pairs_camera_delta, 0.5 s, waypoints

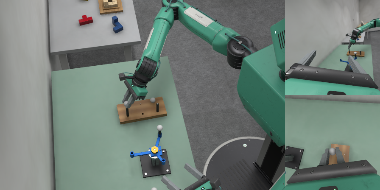R -69 35 1948, -42 72 55, -47 -69 54, 23. L 116 264 1484, -68 -53 50, 69 -23 69, 110. Camera 2488, -3 -60 -80

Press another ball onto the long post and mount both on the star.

R: position x=+2 y=-5 z=-78 rotation rx=+0.6 ry=-4.1 rz=-7.2 grip=-22 | L: position x=+1 y=+0 z=+0 rotation rx=+0.0 ry=-0.1 rz=+0.1
